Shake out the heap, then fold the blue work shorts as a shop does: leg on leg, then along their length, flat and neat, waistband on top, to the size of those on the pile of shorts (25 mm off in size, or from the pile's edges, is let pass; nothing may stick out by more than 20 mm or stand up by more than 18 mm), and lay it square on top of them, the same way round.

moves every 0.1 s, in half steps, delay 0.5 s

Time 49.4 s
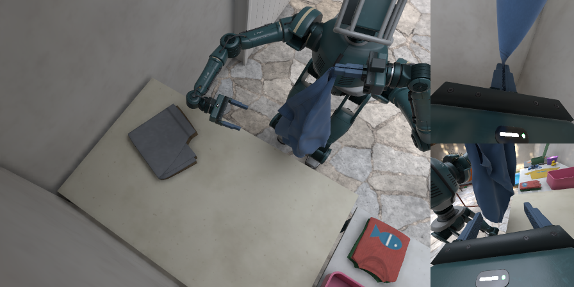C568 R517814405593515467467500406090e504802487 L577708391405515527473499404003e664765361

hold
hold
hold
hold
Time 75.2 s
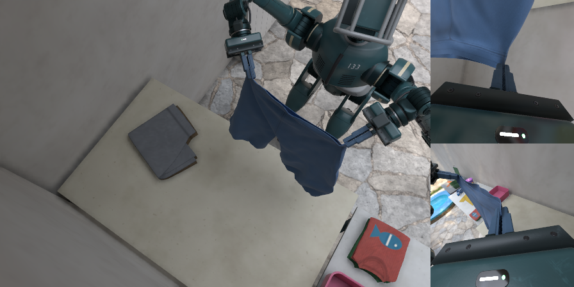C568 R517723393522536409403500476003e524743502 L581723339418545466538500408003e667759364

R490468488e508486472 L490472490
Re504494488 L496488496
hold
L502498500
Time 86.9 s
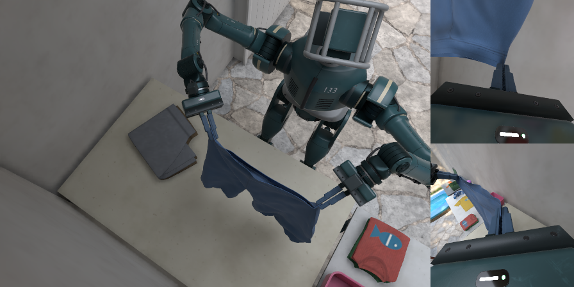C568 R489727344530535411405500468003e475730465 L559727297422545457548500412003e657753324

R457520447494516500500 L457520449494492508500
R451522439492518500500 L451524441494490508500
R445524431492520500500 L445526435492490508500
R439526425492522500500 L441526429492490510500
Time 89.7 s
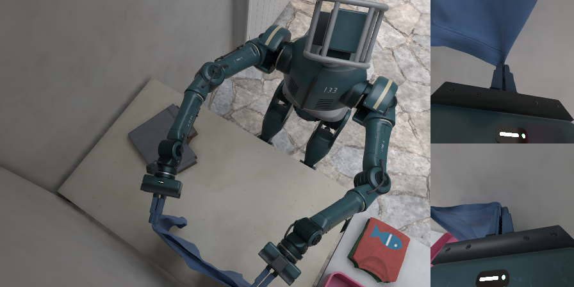C568 R445747289479515403402500521003e485748411 L514747244429516431570500429003e611763322

hold
R506512508504502498500 L508512508502500498500
R512526518510500498500 L514524518506500494500
R518540530516500496500 L520540528510500488500
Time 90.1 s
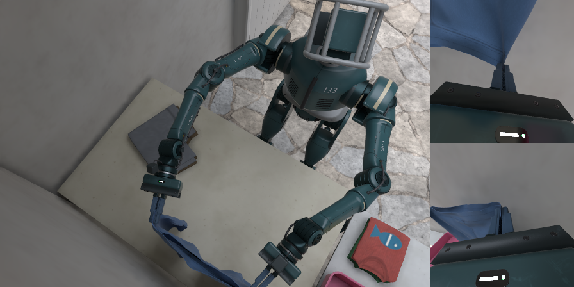C568 R445747289479515403402500521003e485747412 L514747244429516431570500429003e611763322

R522548538520498496500 L524548534512500486500
R523548540518494504500 L526548538512502488500
R526544538514488512500 L528542538512504492500
R526538536512484518500e482490538 L526538536512504494500
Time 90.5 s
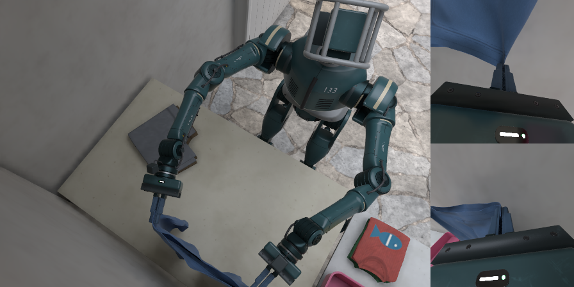C568 R446749290479517404402500522003e484745414 L515749245430517431570500429003e614764321

R524534536512482520500e482494538 L524536534512504494500
R526530534510482522500 L522532534510504494500
R526528534510480522500 L524530534510506494500
R524528534510480520500 L524530534510506494500
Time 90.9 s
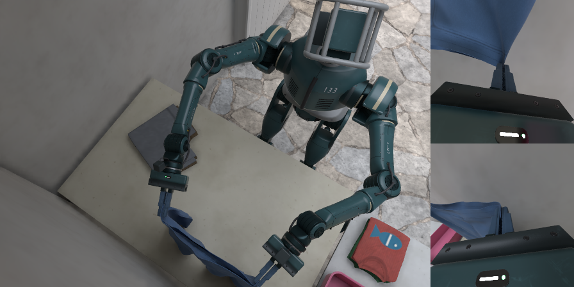C568 R451759298482529406402496518003e481738423 L520758252431529434569500428003e623767319

R522528534512482520500 L524528534510504494500
R524530536512482520500 L524528534510504494500
R524528536510482520500 L524530534510504494500
R524530536510480520500 L524530534510504494500
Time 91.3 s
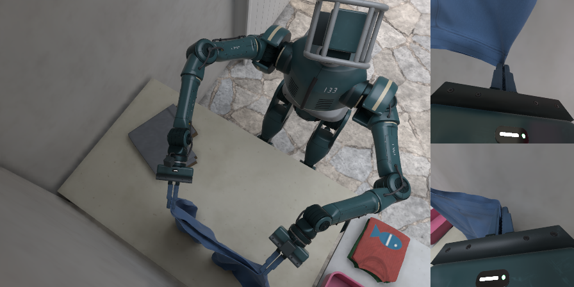C568 R456766305489533406402481505003e477737430 L525766259430536438567503426003e631769318

R524530536510480522500 L524530536510504494500
R524534536510480522500 L526532536510506492500
R526534538508482520500 L528534536510506492500
R526534538506480520500 L526536538508506490500
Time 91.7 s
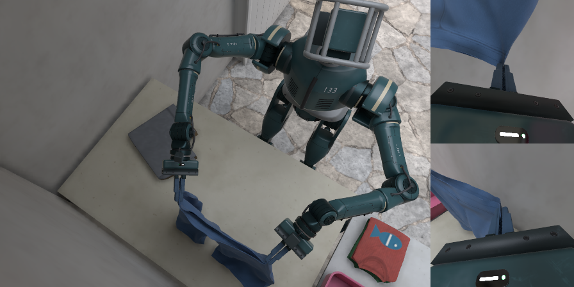C568 R461772313496540408406467490003e474739437 L530772266430544444565506424003e638771318

R526534538506478520500 L526538538506508490500
R525538540506478520500 L528538538506508490500
R527536540506480520500 L528536538508506490500
R527538540506480520500 L527538540508506488500
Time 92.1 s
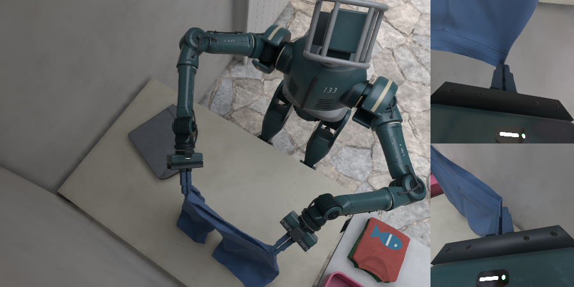C568 R466779320502545411415454474003e471740444 L535779274430551450562508422003e644772319

R527538540506478520500 L527538540506508488500
R527540540506478520500 L527540540506508490500
R525538542506478520500 L527538540506506490500
R525538542506480520500 L527538540508506490500
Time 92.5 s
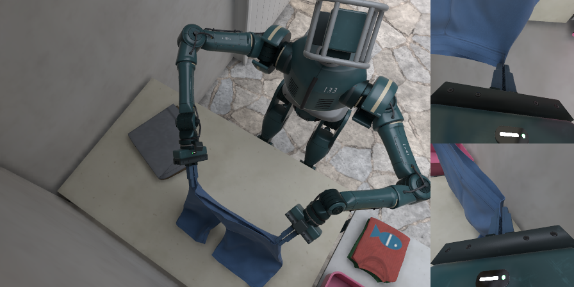C568 R471786328509549413427444461003e468744450 L540786282431558456559508419003e650774320

R527540542504478520500 L527540540508508488500
R527540540504478520500e492528526 L528540538506508488500
R527540540506478520500e490536526 L527538540506508490500
R525538540506480520500 L527538540506508490500
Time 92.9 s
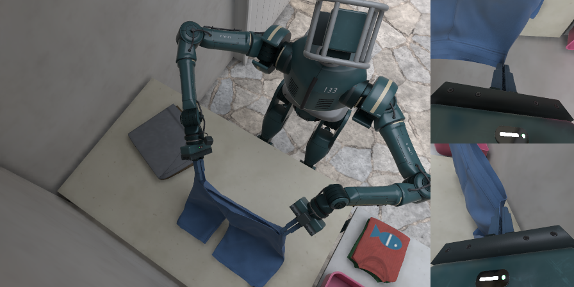C568 R477794337514554417443436448003e466747456 L546795291434565462555508417003e655775321

R525538540506478518500 L527540540506508488500
R525540540504478518500 L528542538504512488500
R526540538504476516500 L528540538500516488500
R528540538504476516500 L528540538500516486500
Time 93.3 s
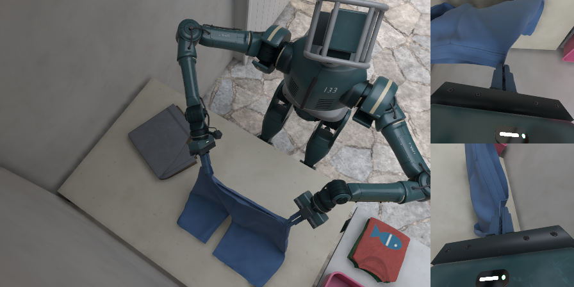C568 R483803345519559421462431439003e465753462 L551803299437571469551508415003e660777323

R526538538504476516500 L526538538500516486500
R526540538502476516500e498528518 L526540538500518486500
R526540538502476516500 L526540538500518488500
R526542538504476516500 L526540536500516488500
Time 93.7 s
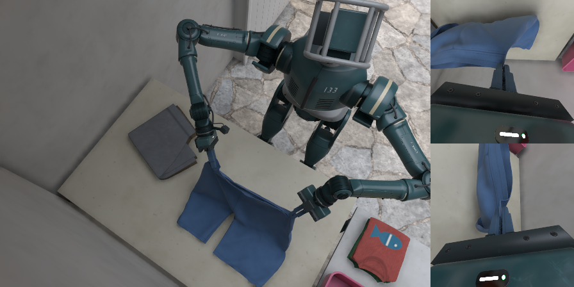C568 R488811354523564427482429432003e464757466 L557812307441577476545507411003e665778325

R526540538504476516500 L526540538500516488500
R526542538504474516500 L528542538500516486500
R524542538504476518500 L528542538500516486500
R525544540504476518500e500520514 L528542538500516486500e508502504
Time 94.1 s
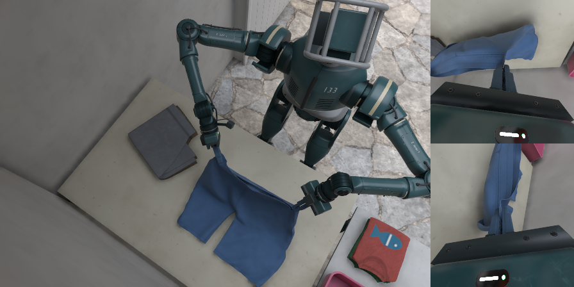C568 R494820363528569433505429429003e463762470 L563821317446583483533502406003e667780326

R525542540502476516500 L528542538500518488500e506502504
R525544542502476516500 L527544540500518488500e504506504
R527544542504476516500e500516506 L529546540500518486500e504508502
R527544542504476512500e502524506 L529544540498520488500
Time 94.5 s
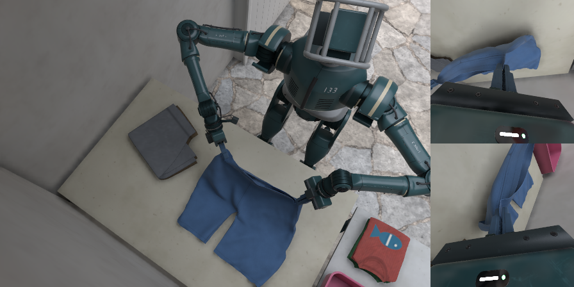C568 R500829371531574440526433430003e463764472 L568830325453587489522500402003e669781327

R527546542504478510500e500522510 L529544542498522488500
R529546546504478510500 L531546546498524488500
R529546546504478508500 L531546544498526488500
R531548546506478508500e502524504 L531550546498526488500e500508500
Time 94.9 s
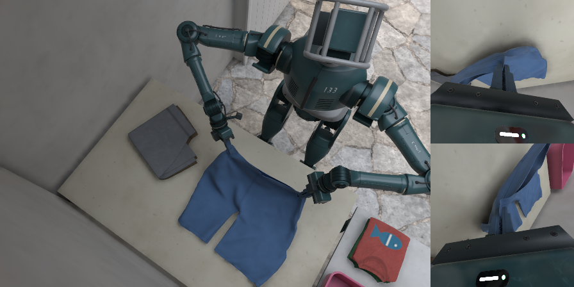C568 R505837378532578446543437435003e463768474 L573838332458591494511499401003e671782328

R529550544506480508500 L531550544496524488500e494514500
R527550544504480508500 L529550542496524488500e488506494
R527552542504480508500 L529552542498522488500e480502490
R526552538506486506500e500526492 L528552538498518490500e482504492
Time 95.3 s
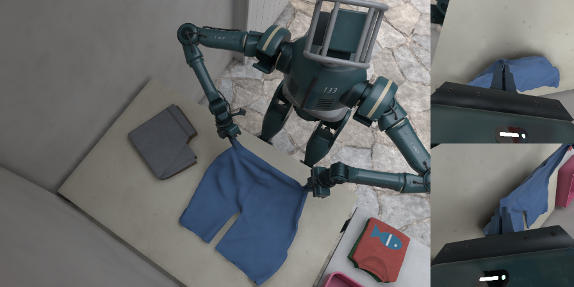C568 R511847388535581454558442442003e463772476 L579848341465594499494497400003e671785329

R524554536508492502500e500530492 L526554534498512492500e488518498
R518546530508496500500 L520546528498508496500e492520500
R512534520506498500500 L516534520500504496500
R504518510 L508518510500502498500
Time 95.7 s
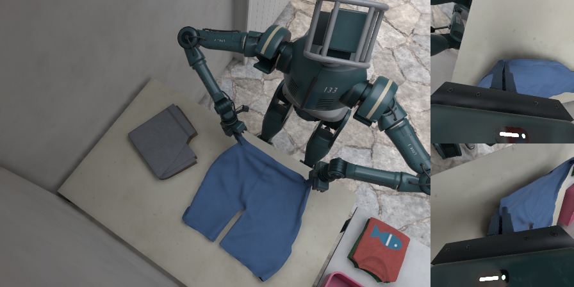C568 R517857397537585461569447450003e463777475 L585858350473596503477496403003e669786328

R500506504
hold
hold
hold
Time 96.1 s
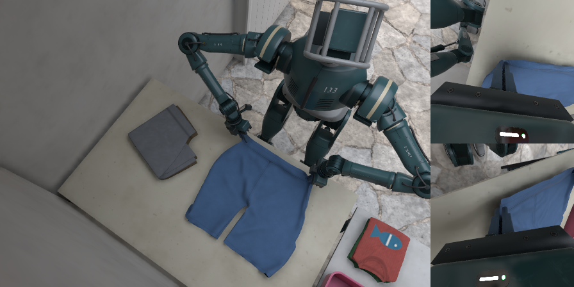C568 R522868404538587468572451452003e464782474 L590869357478597504468497405003e667789328

hold
L506502498500500498510
L514502498500500498512
L516500498
L516500500
L516500502
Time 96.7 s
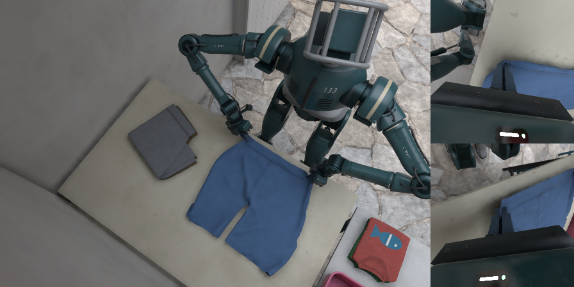C568 R522869404538587468573451452003e464782474 L590870358478597504468497405003e667790328

L516500502
L518500502
L518500504500500500503
L518498504e516488506
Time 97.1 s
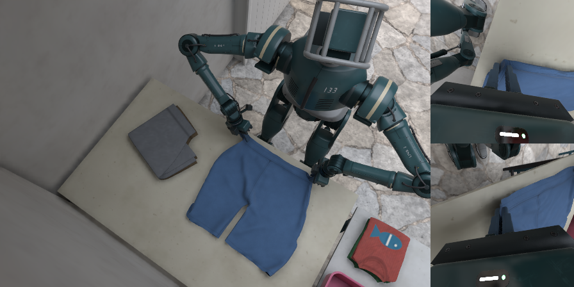C568 R522869404538587468573451451003e464782474 L593870358479598504468497405015e670789329

L518498504e512482502
L516498502e514486504
R500500500502500500500 L514498500e512488504
R500500500 L510498500e508486500
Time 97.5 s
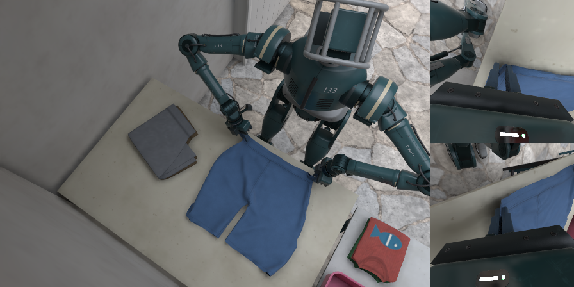C568 R522869404538587468572451451003e464782474 L597870358479598504468497405015e674788331

L508498498e504488500
L506496496e504488500
L506492496e504486500
L504488498e504482498
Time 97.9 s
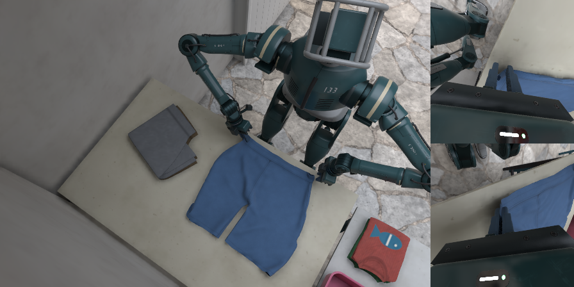C568 R522869404538587468572451451003e464782473 L600870359479598504468497405018e676785332

L504486498e504480498
L504484498e504478498
L504482498e504476498
L502480498e500474496
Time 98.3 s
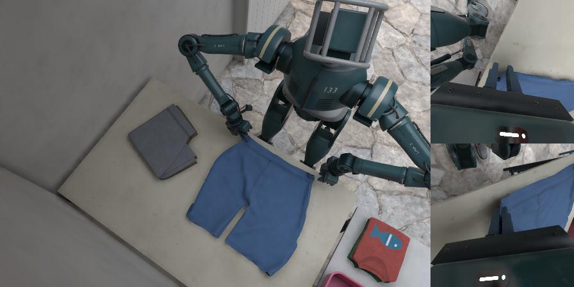C568 R522869404538587469572451451003e464782473 L602869359479598504468497405018e677783332

L502480498e504480500
Le504488500
L502494500
L500500500
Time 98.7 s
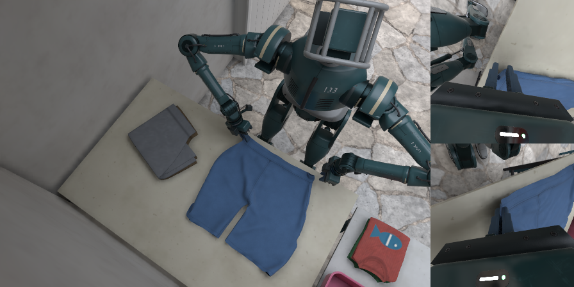C568 R522869404538587469572451451003e464782473 L603866358478598504468497405018e677778332

hold
L498498498
L492486496500494500500
L486478492500488498500e500502498
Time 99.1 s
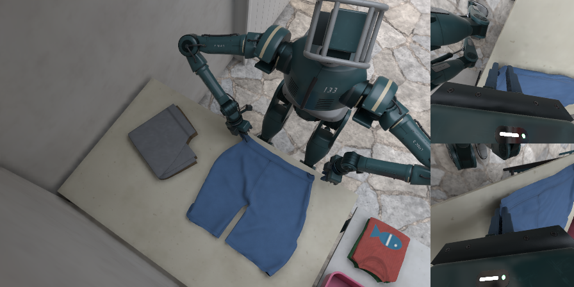C568 R522869404538587469572451451003e464782473 L603863358478598504468497405018e678775332

L490484492e496502498
hold
hold
hold
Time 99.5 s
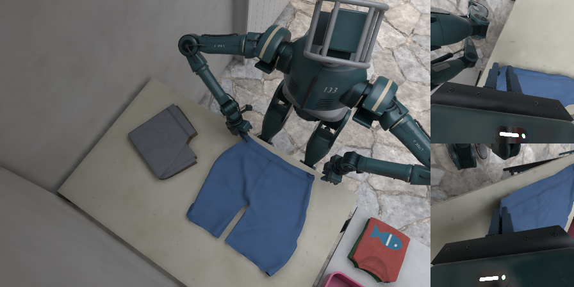C568 R522869404538587469572451451003e464782473 L603862358479598504468497405018e678775332

L492498492500492500500
L482494484502484498500
L468488474502478496500
L458482469502472496500
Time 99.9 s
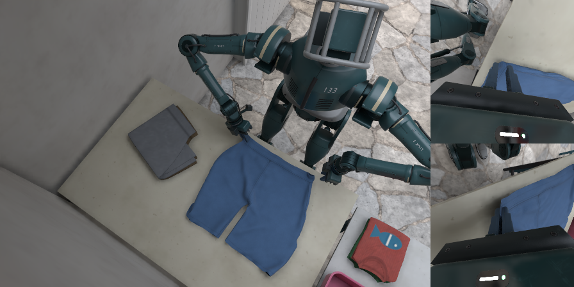C568 R522869404538587469572451451003e464782473 L601860357479598503473497404018e677775331

L454480467502468496500
L452478469502466496500
L450474471502468496500
L448470473502468496500
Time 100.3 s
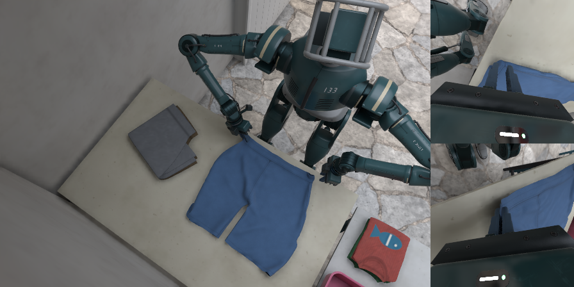C568 R522869404538587469572452451003e464782473 L599859354480598503480498402018e674775329

L446468473500468498500
L442466475500470498500
L440462481500472500500
L436456483498472500500
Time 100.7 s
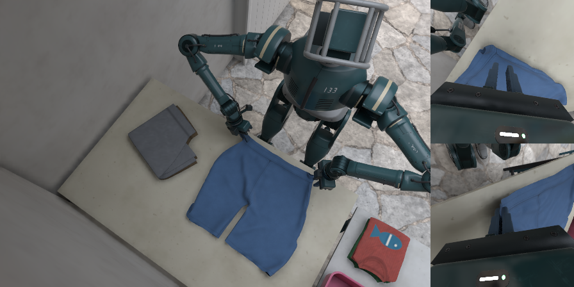C568 R522869404538587469572452451003e464782473 L589854348483599500503500400018e663773324

L432454487498472500500e434470489
L428450489498470500500
L424446491500470500500
L422442495500472500500
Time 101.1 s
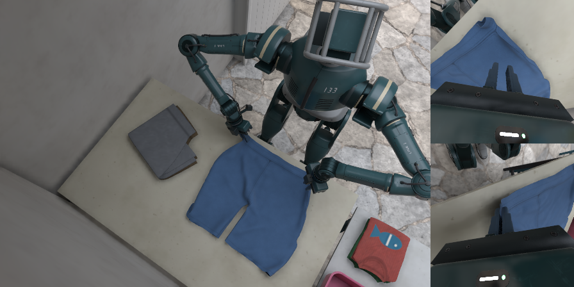C568 R522869404538587469572452451003e464782473 L578847342485599497525501403018e652770320

L418438499498472500500
L416436501498472498500
L414432503500470500500
L414430505500472500500
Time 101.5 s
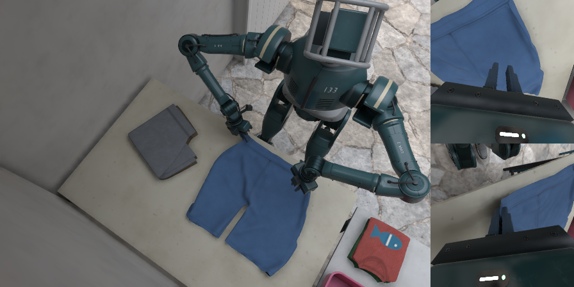C568 R522869404538587469572451451003e464782473 L563837340487599493545499411018e637764319

L430442507498478500500
L448458505498484500500
L472478502
L490492500500496500500
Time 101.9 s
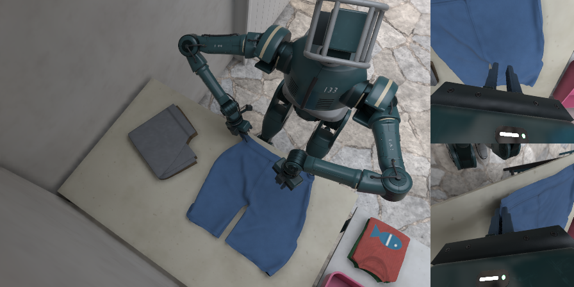C568 R522869404538587469572452451003e464782473 L544822340490599490565499424018e620757321

L500500500
hold
hold
hold
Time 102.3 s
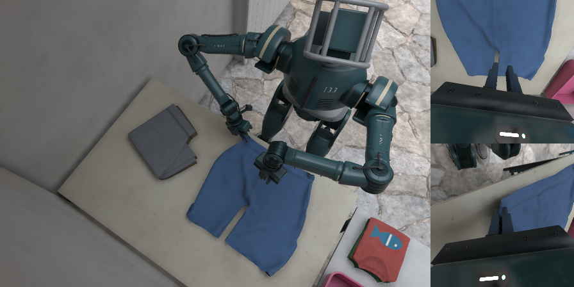C568 R522869404538587469572451451003e464782473 L533813341492599488574498432018e608753325

R500500500500498500500 L502500498 B500500499
R502500496 L506500496 B500500497
R506500492500496500500 L512500494500498500500e512492498 B500499494
R508500490500496502500 L516500492500496500500 B500499490
R508500488500494502500 L520500488500494500500 B500499487
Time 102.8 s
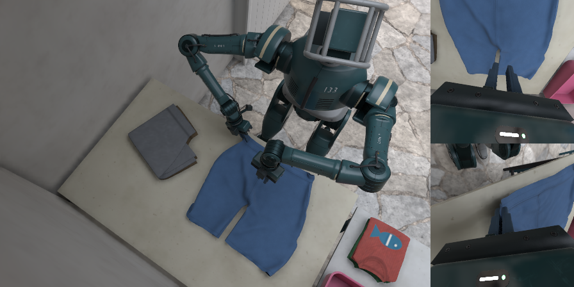C568 R522869404538587469572451451003e464782473 L532813341492599488574498433018e608753325

R510500484500494500500 L524500486500494500500 B501499484
R514500480500492500500 L530500482500492500500 B501498482
R514500480500492500500 L532500482500492500500 B501498480
R514500478500492500500 L534500482500492500500 B501498479
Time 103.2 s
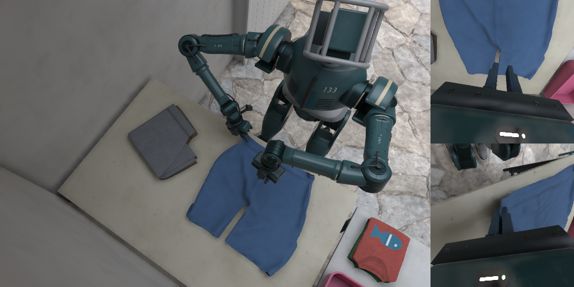C568 R522869404537588469573452451003e464782473 L533813341492599488574498433018e608752325

R516498478500490500500 L536498482500490500500 B501498478
R516498476500490500500 L536500478500490500500 B501498477
R514500476500490500500 L536500480500490500500 B501498477
R516500478500490500500 L536500480500492500500 B501498477
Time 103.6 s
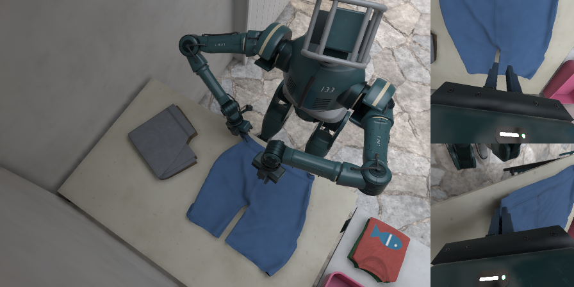C568 R522869404537588469573452451003e464783474 L533813341491599488574498433018e608752322

R516500478498492500500 L534500482500492500500 B501498479
R514500480500492500500 L532500482500492500500 B501498480
R512500484500494500500 L528500484500492498500 B501498483
R510500484500494500500 L524500486500494498500 B501499485
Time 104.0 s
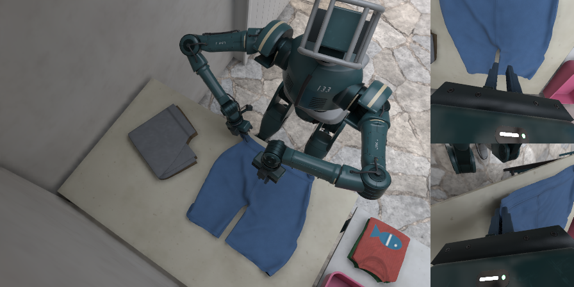C568 R522869404538587470573452451003e465784475 L533813341491599488574498433018e607752319

R508500488500494500500 L518500490500496500500 B501499487
R506500490 L514500492500496500500 B501499490
L508500496 B500499494
R502500498 L504500498
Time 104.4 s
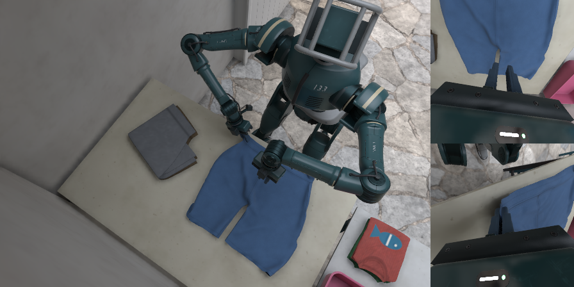C568 R522869404538587469573452451003e466785476 L533813341491599488574498433018e606753316

hold
R502500498500498500500 L504500498 B500500498
R502500496 L506500496500498500500 B500500496
R504500494500496500500 L508500496 B501500494
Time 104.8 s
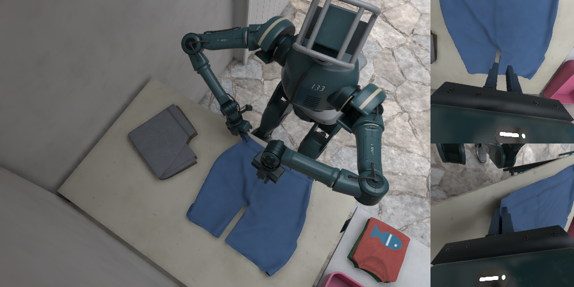C568 R522869404538587469572451451003e466785477 L532813341492599488574498433018e605753315

R506500494 L512500494500496500500 B501499493
R506500492500496502500 L514500492 B501499492
R506500490500496500500 L516500490500496500500e518496498 B500499491
R506500488500496500500e498496478 L518500490500496500500e520494498 B500499489
